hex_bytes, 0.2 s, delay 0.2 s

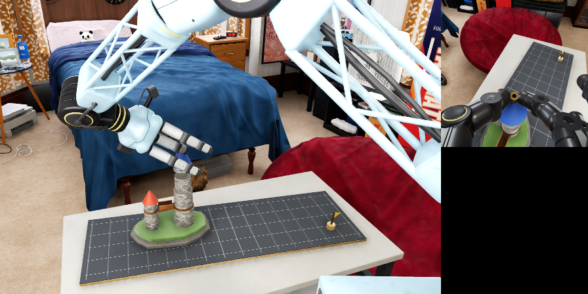R -100 421 841, 65 58 49, 61 -1 -79, 6, tips 0 -17 176, 30 95 176, 0 13 178, -30 95 177. Camera 706, 1 45 89, 100 -2 0

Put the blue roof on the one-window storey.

7D57F1829800800800FFF800800800800800800800800800800800800
